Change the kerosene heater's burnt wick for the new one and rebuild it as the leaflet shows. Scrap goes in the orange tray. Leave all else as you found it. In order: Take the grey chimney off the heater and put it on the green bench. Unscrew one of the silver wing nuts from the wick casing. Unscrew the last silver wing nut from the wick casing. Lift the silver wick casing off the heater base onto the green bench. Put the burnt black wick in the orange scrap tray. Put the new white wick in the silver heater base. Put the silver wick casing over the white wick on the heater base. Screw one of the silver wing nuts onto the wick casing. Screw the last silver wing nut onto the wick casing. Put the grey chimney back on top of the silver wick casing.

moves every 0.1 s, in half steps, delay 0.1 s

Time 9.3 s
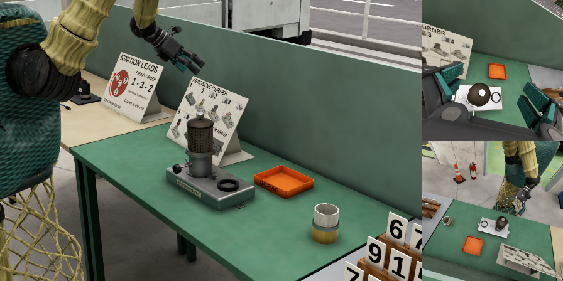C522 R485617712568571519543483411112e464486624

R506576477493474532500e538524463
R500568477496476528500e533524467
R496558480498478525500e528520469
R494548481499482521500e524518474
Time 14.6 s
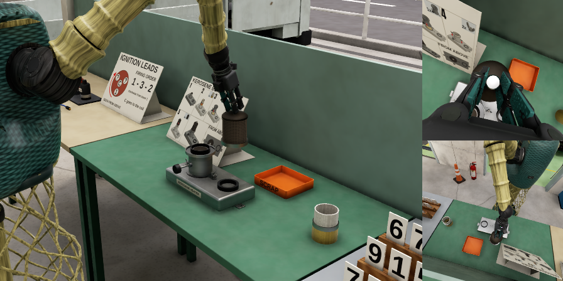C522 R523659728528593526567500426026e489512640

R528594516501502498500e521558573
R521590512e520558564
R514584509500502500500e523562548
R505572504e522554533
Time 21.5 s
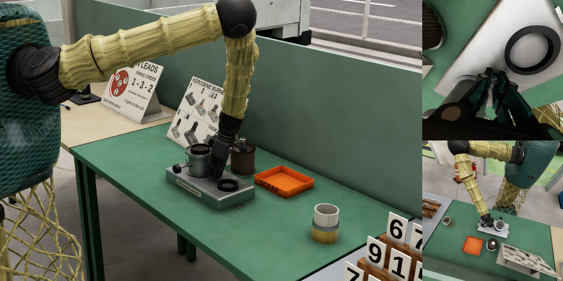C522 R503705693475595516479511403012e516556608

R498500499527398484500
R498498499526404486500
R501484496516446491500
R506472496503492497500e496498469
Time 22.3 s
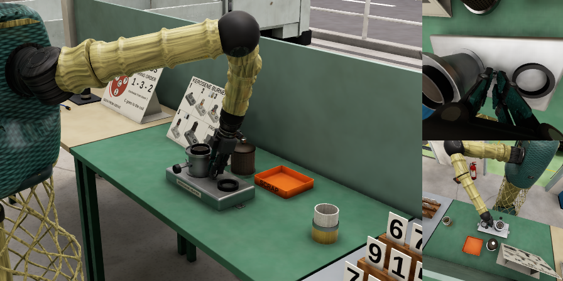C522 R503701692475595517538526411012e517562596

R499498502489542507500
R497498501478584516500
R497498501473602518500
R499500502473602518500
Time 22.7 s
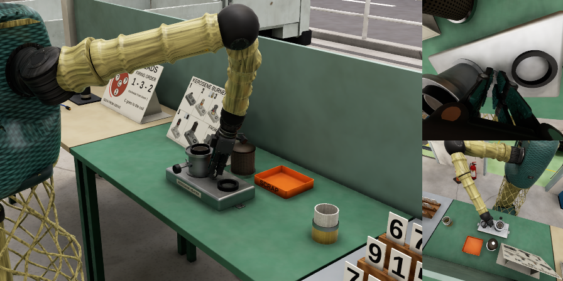C522 R503701692474595517498517401012e516559600

R500498500473602518500e488456553
R500498500473602518500
R498498499473600518500
R497498501473600518500
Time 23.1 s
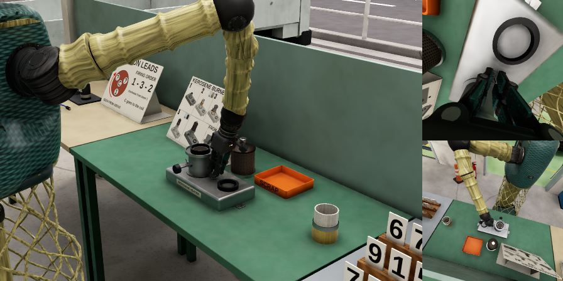C522 R504701692474595517429493430012e514549611

R499500502473602518500
R500500500473602518500
R500500500473600518500
R498498499473600518500
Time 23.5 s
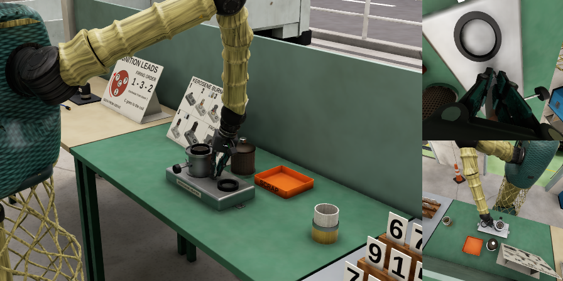C522 R504701692474595517405472510012e509539627

R497498501473600518500
R497498501473600518500
R500500500473602518500
R500500500473602518500
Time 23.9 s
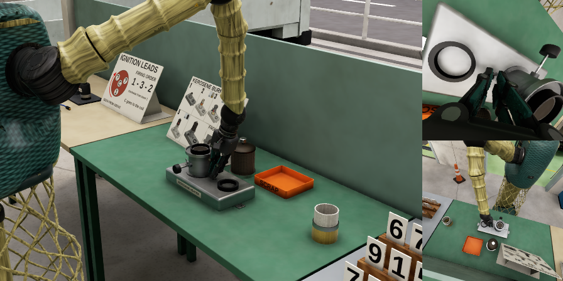C522 R503701692474595517444471577012e504534639

R499500502473600518500
R499500502473600518500
R497498501473600518500
R498498499473600518500
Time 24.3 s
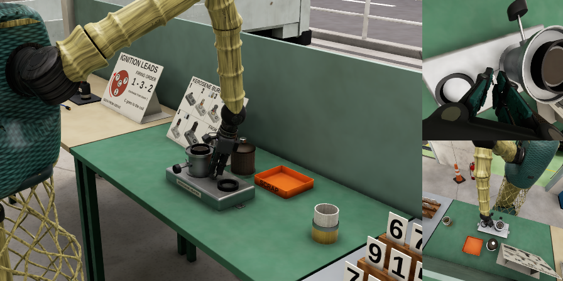C522 R504701692474595517508484598012e500532648

R498500499473600518500
R497500501473600518500
R499500502473602516500
R500500500473602516500e468498555
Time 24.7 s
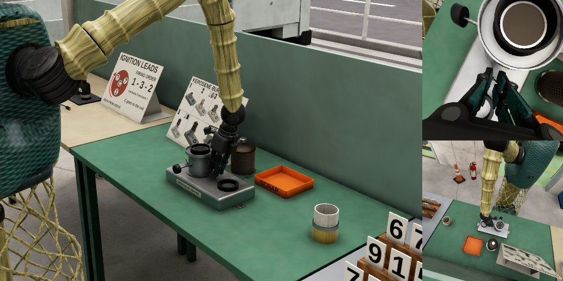C522 R503701692474595517574508567012e494530660

R498498499473600518500
R498498499474600519500
R499500502473602518500
R497502501473602518500
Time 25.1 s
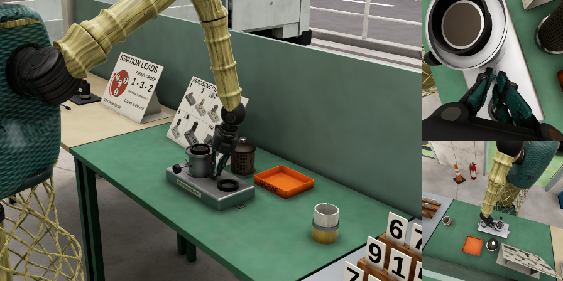C522 R504701692474595517595529485012e484530678

R499500502473600516500
R500498500473600516500
R498500499473602518500
R497504501475594517500
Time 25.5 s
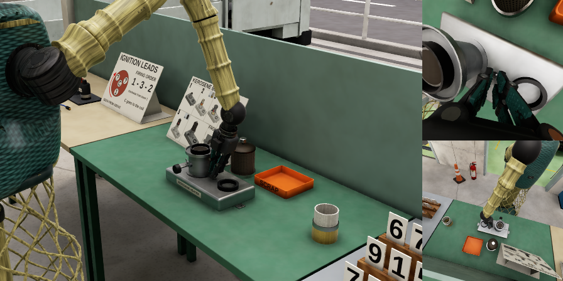C522 R504701692474595517552528420012e474534692

R494516504486558510500
R492528504494522504500
R495520502
R497508501
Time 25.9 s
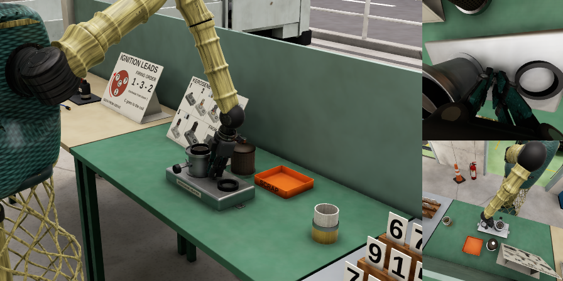C522 R503705692474595517528524407012e473538696

hold
hold
R498498499511456491500
R500498500522412484500e532482456
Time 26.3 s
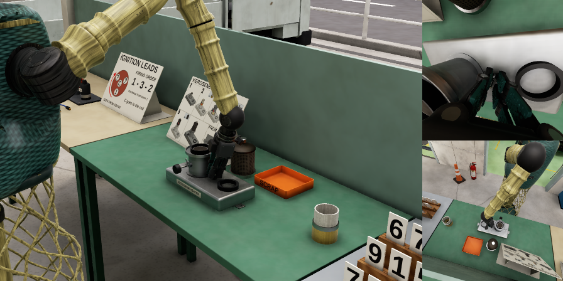C522 R502705692475595516539526412012e474538694

R500498500527396482500
R500500500529394483500
R499498502529394483500e547486432
R500498500528396480500
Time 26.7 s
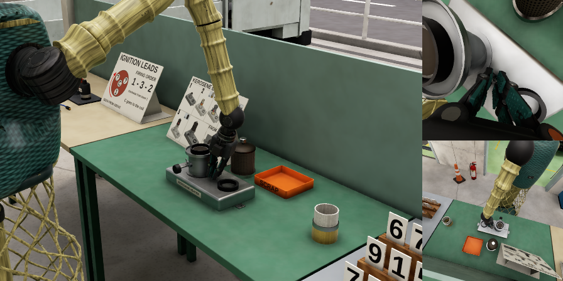C522 R502705692474595516588530463012e481535685

R500498500528396480500
R500498500527396482500
R500500500527396482500
R500500500527396482500
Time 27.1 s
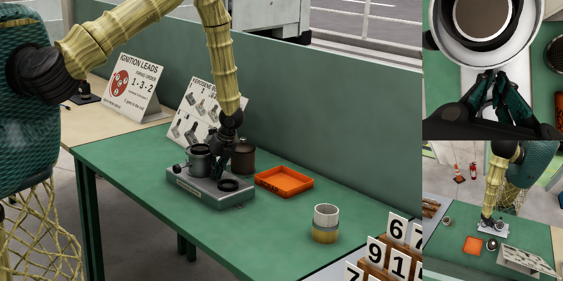C522 R502705693475595516589517541012e490533670

R500498500527396482500
R499498502527396482500
R497498501527394482500
R498500499527394482500
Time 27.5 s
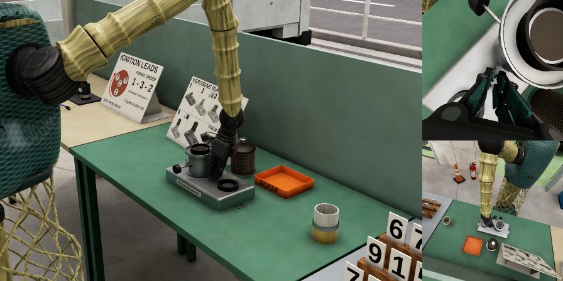C522 R502705693475595516524490596012e499534654

R498500499527396482500
R498500499527396482500
R498500499527396482500
R500500500527396482500
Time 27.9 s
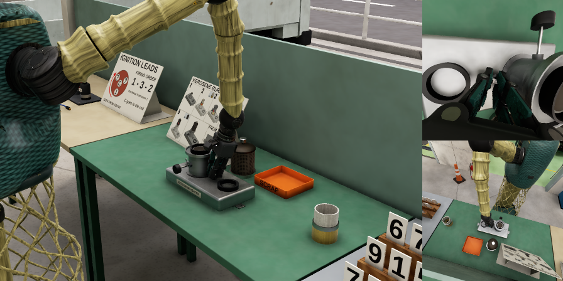C522 R502705693475595516448472581012e504537643

R500500500527396482500
R500500500527396482500
R498500499527396482500
R500500500527398482500
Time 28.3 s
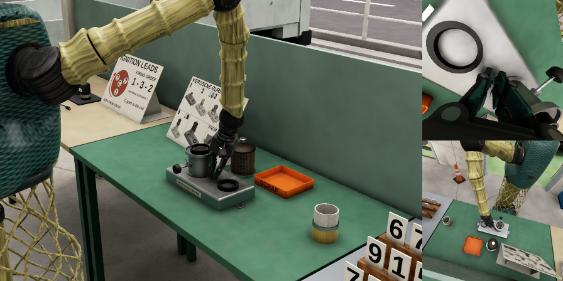C522 R502705693474595516405472513012e509541632

R500500500527396482500
R500500500528396480500
R500500500530396481500
R497500501527396482500
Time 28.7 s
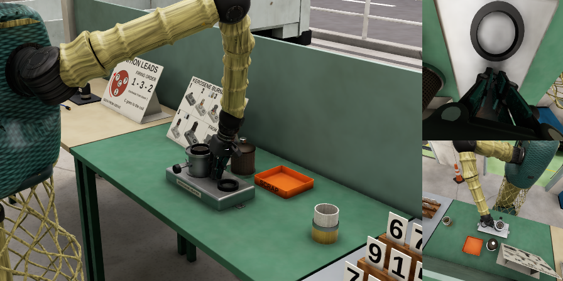C522 R502705693475595517422490438012e513548619

R497500501527396482500
R497498501527396482500
R498498499527396482500
R498496499527404484500
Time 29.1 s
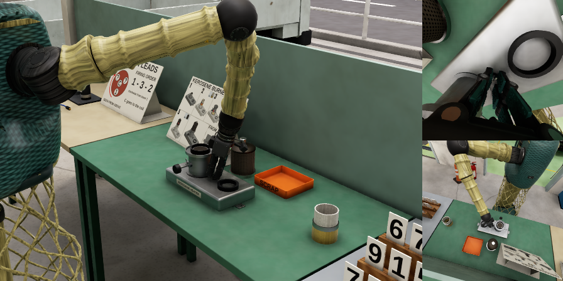C522 R502705693475595516489514402012e516557606

R503484497516446491500
R506472494503492499500
R503476497
hold
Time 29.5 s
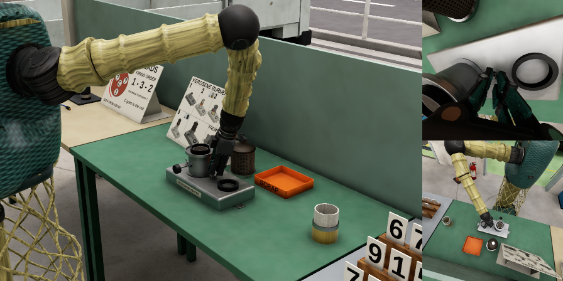C522 R504701692475595517511520403012e516559600

hold
hold
R500500500489544509500
R497498501478586516500e493468540
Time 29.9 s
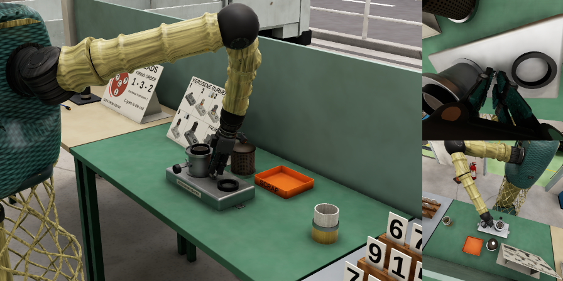C522 R504701692474595517507519402012e516558600

R497498503473600518500
R497498501473602518500
R500498500473602516500
R500498500473602518500
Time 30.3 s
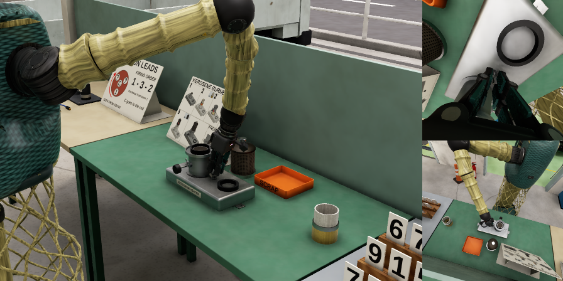C522 R503701692474595517436497423012e514550609

R499498502473600518500
R500500500473600518500
R500500500473600518500
R500500500473602518500
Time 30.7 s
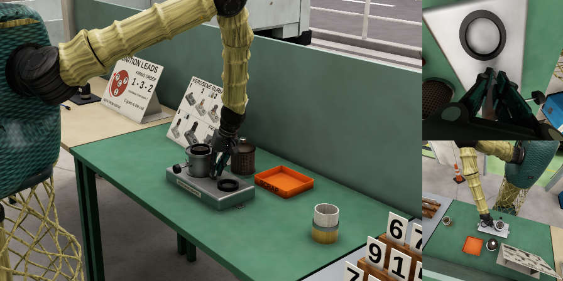C522 R504701692474595517404476490012e510541623

R497498501473602518500
R497498501473600518500
R497498501473600518500
R500500500473600518500
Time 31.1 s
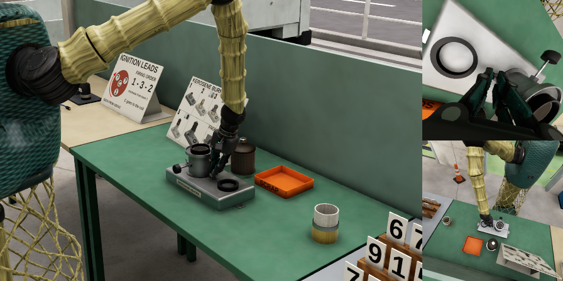C522 R503701692474595517429469563012e505535635

R500500500473600518500
R500500500473600516500
R497498501473602516500
R497498501473602518500
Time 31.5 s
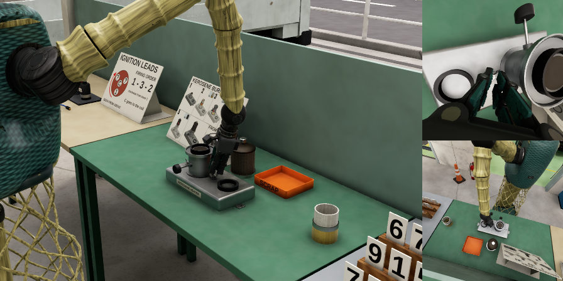C522 R504701692475595517497482598012e500532647

R497500501474600519500
R500500500474600519500
R498500499473600518500
R499500502473600518500
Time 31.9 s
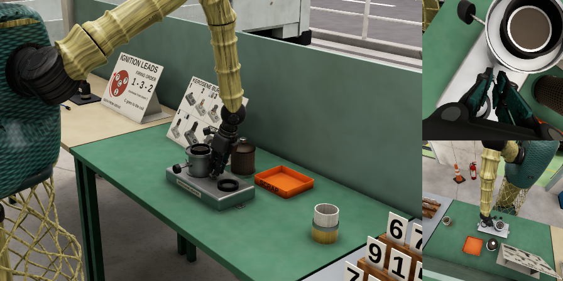C522 R504701692474595517567505574012e495530658

R497500501473602518500
R498498499473602518500
R498500499473600516500
R500500500473600516500
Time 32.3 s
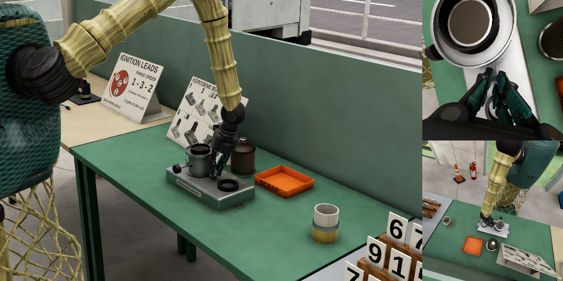C522 R503701692474595517596527495012e484530677

R499500502473600518500
R499500502474602519500
R498500499473602518500
R498500499473602518500
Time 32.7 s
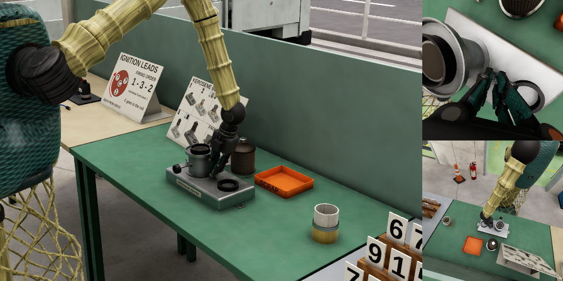C522 R504701692474595517560530426012e475533691

R497500501473600518500
R497504501475594517500
R497514503484560509500
R492526504
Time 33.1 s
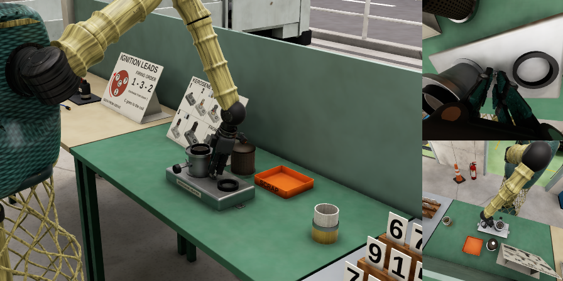C522 R503702692474595517501518402012e469538700

R493522502
hold
hold
R497498501
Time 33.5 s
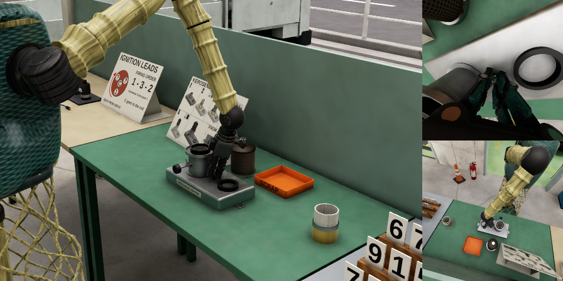C522 R502705692474595517500517402012e469540701

R499500502503494499500
R500500500511458493500
R500500500520420486500
R502500501526402481500e535480455
